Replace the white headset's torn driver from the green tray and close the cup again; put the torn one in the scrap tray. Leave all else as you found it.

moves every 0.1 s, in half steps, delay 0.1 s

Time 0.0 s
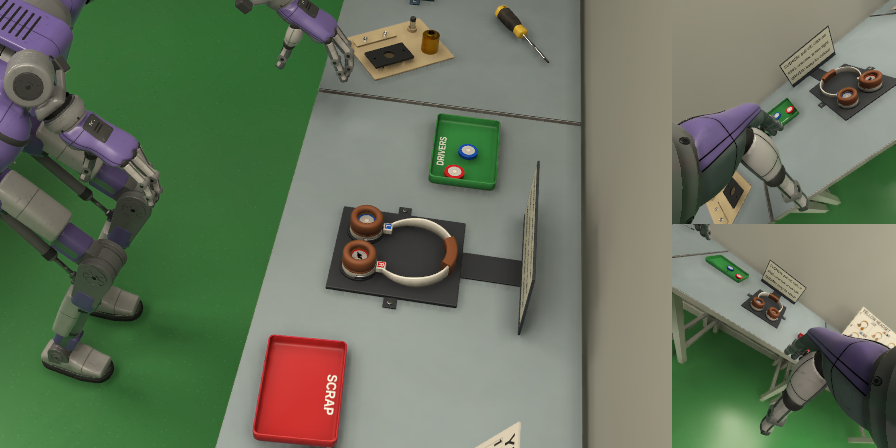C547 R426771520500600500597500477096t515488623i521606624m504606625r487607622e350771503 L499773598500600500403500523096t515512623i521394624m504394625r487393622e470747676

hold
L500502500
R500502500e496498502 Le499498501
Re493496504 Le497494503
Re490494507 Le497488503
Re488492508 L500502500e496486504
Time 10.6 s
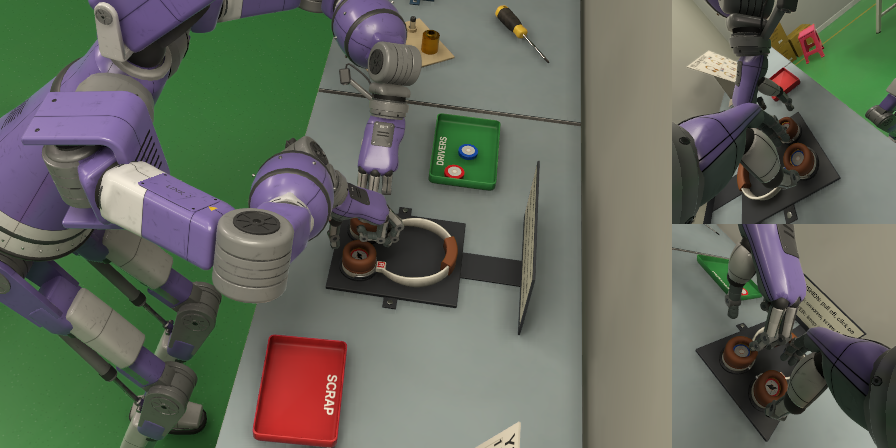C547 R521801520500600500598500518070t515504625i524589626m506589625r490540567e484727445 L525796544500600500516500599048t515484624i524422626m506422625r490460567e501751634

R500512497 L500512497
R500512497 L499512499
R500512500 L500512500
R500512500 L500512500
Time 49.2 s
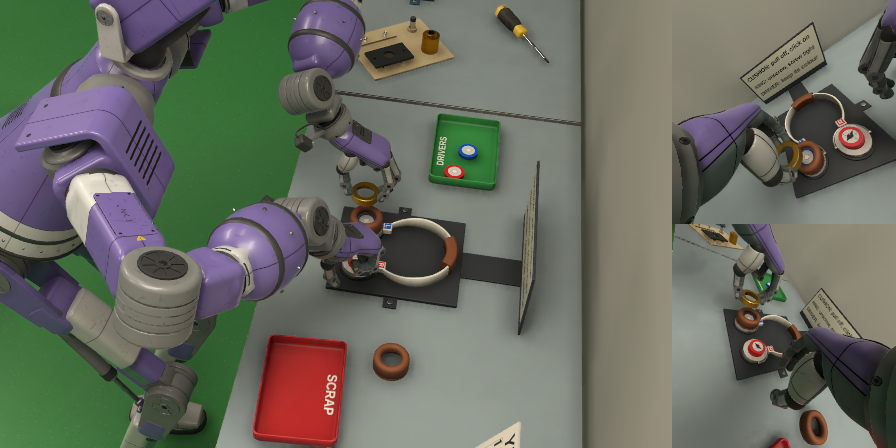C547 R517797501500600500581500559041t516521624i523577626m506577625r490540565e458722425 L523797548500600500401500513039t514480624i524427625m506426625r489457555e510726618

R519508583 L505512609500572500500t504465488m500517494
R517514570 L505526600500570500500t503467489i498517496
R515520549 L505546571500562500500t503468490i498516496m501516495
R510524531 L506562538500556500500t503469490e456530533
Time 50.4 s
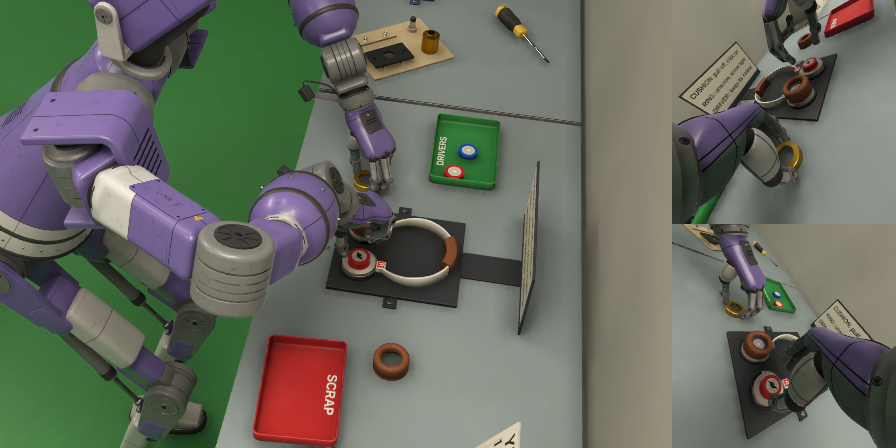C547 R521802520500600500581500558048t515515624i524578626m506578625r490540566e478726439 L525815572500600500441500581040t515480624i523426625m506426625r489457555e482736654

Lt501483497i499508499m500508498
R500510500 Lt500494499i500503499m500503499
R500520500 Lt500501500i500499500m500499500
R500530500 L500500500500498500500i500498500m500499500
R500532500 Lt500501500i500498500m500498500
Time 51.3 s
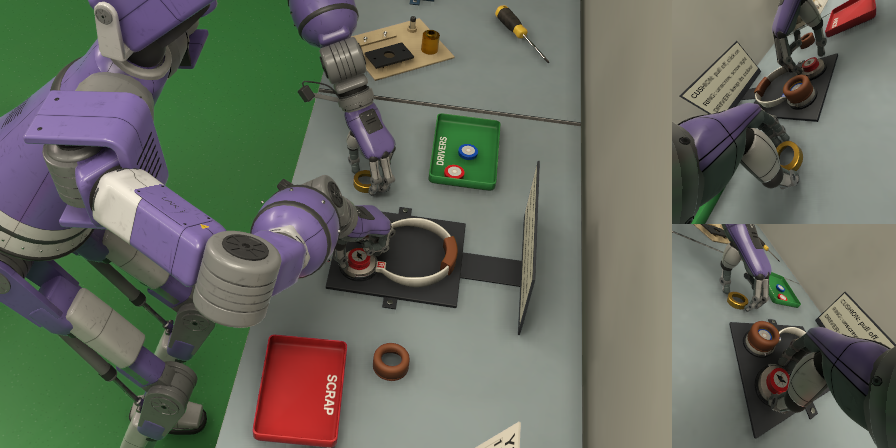C547 R521809520500600500581500558048t515515624i524578626m506578625r490540566e479731439 L525815572500600500441500580051t515486624i524421625m506420625r489457557e482736654

R500500500 L511456502500482500500r500501505
L528448505500464500500r501501505
L555456508500448500500r501501504
L582472511500436500500r500501503
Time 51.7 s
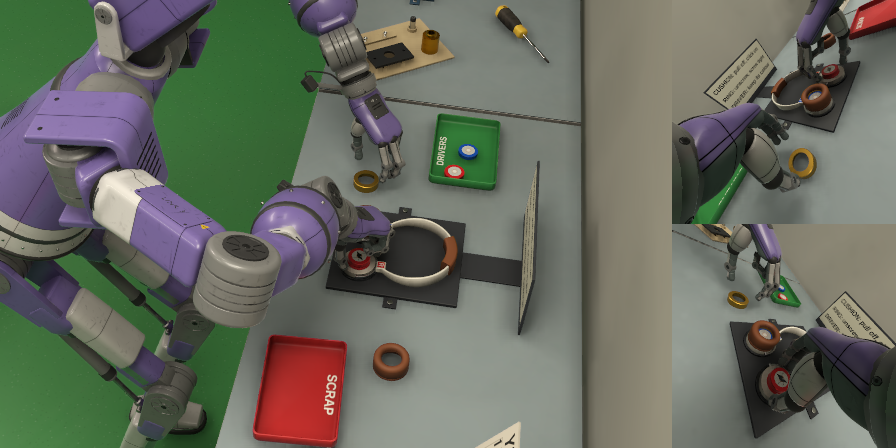C547 R521809520500600500581500558048t515515624i524578626m506578625r490540566e479731439 L529806573500600500428500569056t514489624i524418625m506418625r490459563e480734655

L601486515500430500500r500501502e552492461
L604494515500430500500e558488455
L597498513501434499500
L590502512501440499500
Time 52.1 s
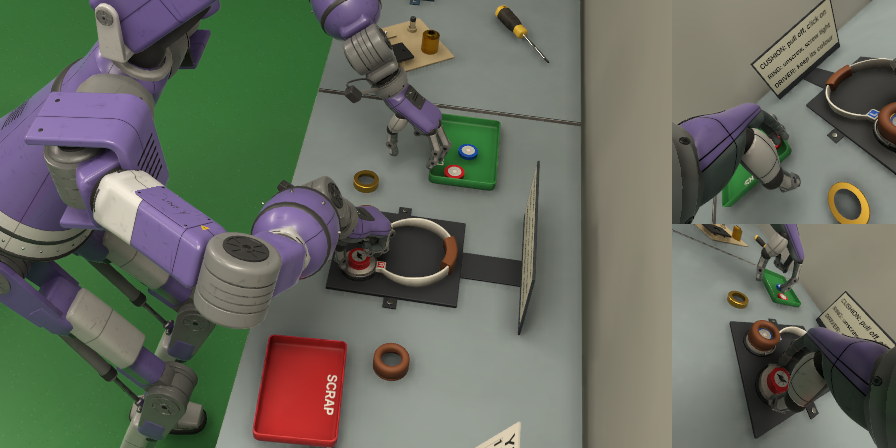C547 R521810520500600500581500558048t515515624i524578626m506578625r490540566e479732439 L551803576499600500403499523056t514489624i524418625m506418625r490460566e492732645

L577504511501448499500
L563510509501458499500
L546514507501472499500
L533518506500484500500
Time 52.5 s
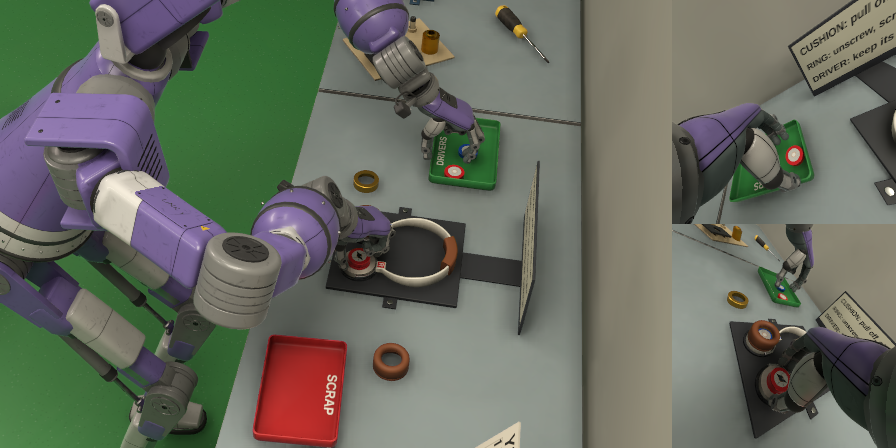C547 R521809520500600500581500558048t515515624i524578626m506578625r490540566e479731439 L564804578500600500400500492056t514489624i524418625m506418625r490460566e500734637

L519512504
hold
hold
hold
Lt501495500i500504500m500505500
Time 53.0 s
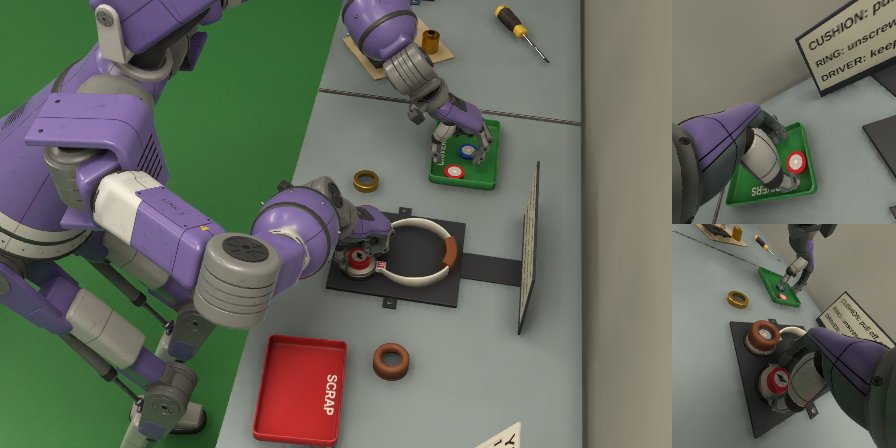C547 R521809520500600500581500558048t515515624i524578626m506578625r490540566e479731439 L567806578500600500401500489056t514489624i524418625m506418625r490460566e501735635

L500502500t501489499i500505500m500505499r500500499
L500512500t500498500i500502500m500501500r500500501
L501522501t500494500i500504500m500504500r500500499
L503528500t500502500i500501500m501501500r500500501e505504491
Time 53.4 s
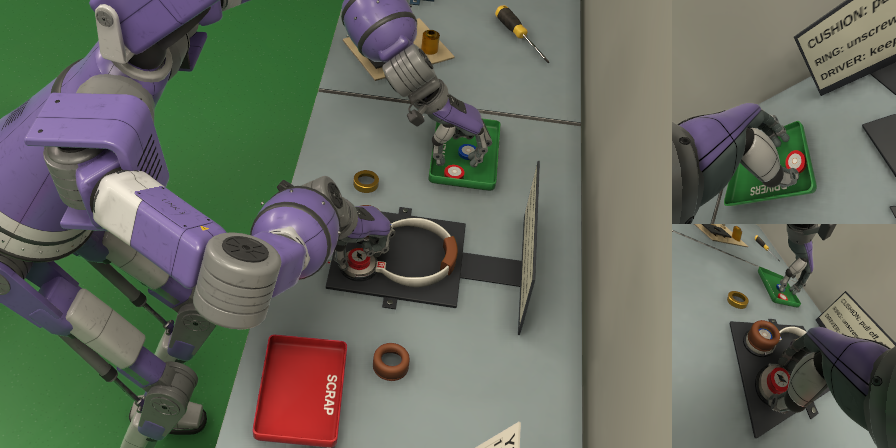C547 R521809520500600500581500558048t515515624i524578626m506578625r490540566e479731439 L567808578500600500401500489046t515483624i524422625m506421625r490460566e501735635

L501532499
L501528499i500499500m500499500
L499524501
L500510500
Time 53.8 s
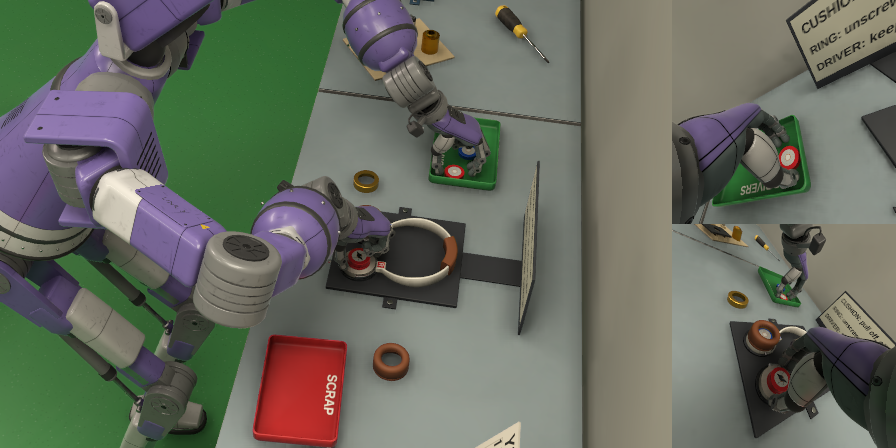C547 R521809520500600500581500558048t515515624i524578626m506578625r490540566e479731439 L567814578499600500401499490046t515483624i524423625m506423625r490460566e502737634

hold
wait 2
Rt500506500i500494500m500494500 Lt500495500i500505500m500505500
Rt500511500i500489500m500489500 Lm500510500
Rt500512498i500495499m500495499r500500499 Li500505500m500504500
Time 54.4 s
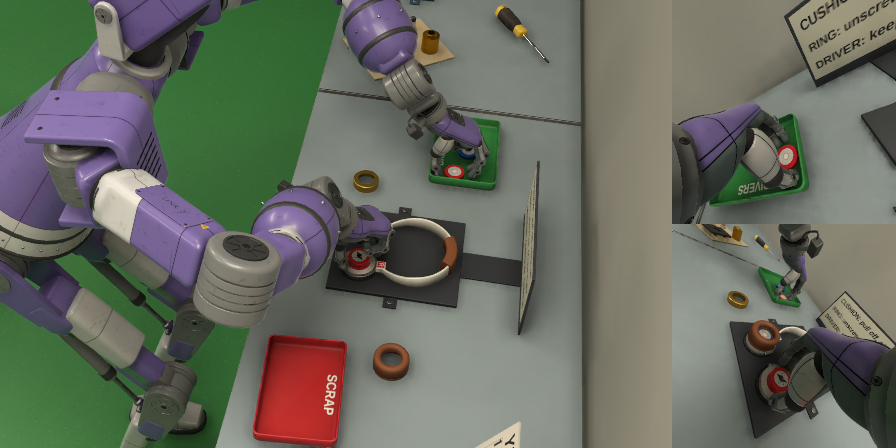C547 R521809520500600500581500558046t515516624i524577626m506577625r490540566e479731439 L567814578500600500401500490044t515483624i524424625m506424625r490460567e502738634

Rt500501500i500498500m500499500r500500499 L500500500500502500500t500496500i500505500m500505500
R500500500500502500500t500503499i500496499m500497499 Li500505500
Rt501517496i499487498m499489497r500500498 Lt500497500
Rt504534488i498481495m499482494r500500497 Lt500492499i500503499m500503499r500500499
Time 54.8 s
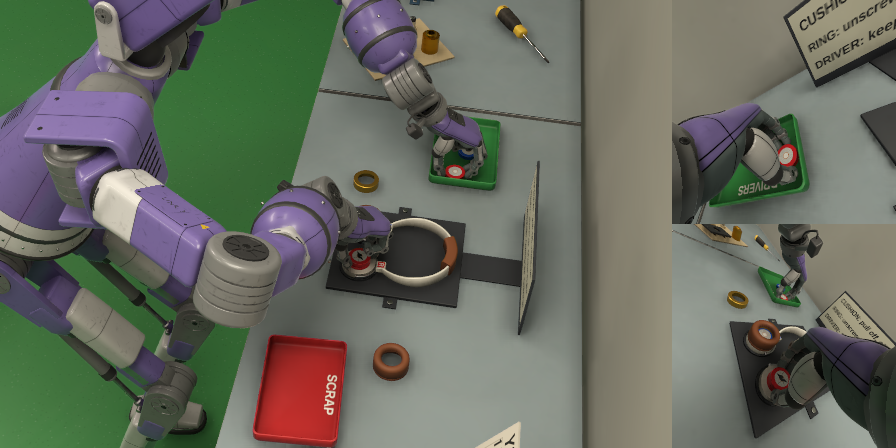C547 R521809520500600500581500558033t515523624i524571625m506571625r490540565e479731439 L567814578500600500400500490033t515478624i524430625m506431625r490460567e502738634

R500498500t505540483i497480493m499481492r500500497 L500498500t502476493i499510497m500510496r500500497
R500484500t504536485i497482494m500484493r500500497 L500486500500502500500t504463486i498517495m500516493
R499466499t504532488i498482495m500485494r500500497e491484492 L500468500500504500500t503468488i498515495m500515494r500500497
R494448486t503528491i498484496m500487496e479468481 L500446500500512500500t503470490i497516495m499516494r500500497
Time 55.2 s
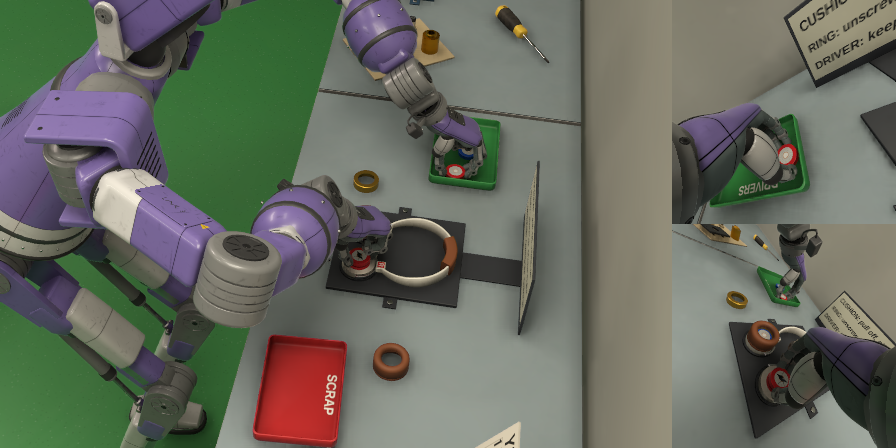C547 R521808520500600500582500558028t515526624i524569625m505568624r490540562e479730439 L567813578500600500400500491029t515475624i524432625m506431625r490460564e502737634

R489442468t502523493i498487497m500489497r500501497 L494432495500522500500t502473492i497515496m499515495r500500497
R478454436t502517495i498490497m500492497 L476432470500530500500t502477493i498513497m499513496r500500497e486468515
R470470409t501512497i499492498m500494498r500501497e408482434 L455440442500536500500t502480495i499511498m500510497r500500497e490470507
R464488392t501509498i499493498m500495498r500501498e391500429 L440468420500540500500t501484496i499508498m500508497e501482496
